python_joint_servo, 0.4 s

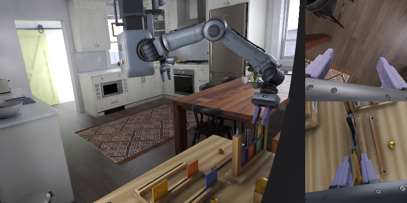R joints -66 138 -2 65 -63 41 73, 355 -687 179, -49 -22 -85, -40 91 0, 24. L joints -15 105 6 131 -66 5 -97, 347 388 219, 10 -9 -99, -79 -61 -2, 94. Torso joints 598. Base. Camera -281 -1336 520, 26 93 -26, 95 -29 -8
right.servo_j([-1.146, 2.408, -0.033, 1.132, -1.094, 0.713, 1.283])
right.gripper.move(0.024)
left.servo_j([-0.261, 1.835, 0.105, 2.283, -1.144, 0.086, -1.698])
left.gripper.move(0.094)
torso.move(0.598)
base.move(0.000, 0.000, 0.000)

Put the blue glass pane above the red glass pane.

right.servo_j([-0.987, 2.397, -0.102, 1.212, -1.157, 0.700, 1.226])
